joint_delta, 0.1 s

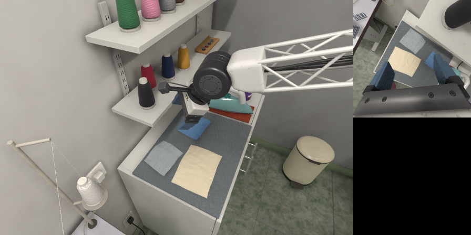R joints 66 8 7 94 0 40 -38, 378 -808 401, 20 -46 -86, -51 -80 31, 84. Camera 691 -476 825, -47 -54 -69, -73 69 -4

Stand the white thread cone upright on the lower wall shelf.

R471512513498499435582500
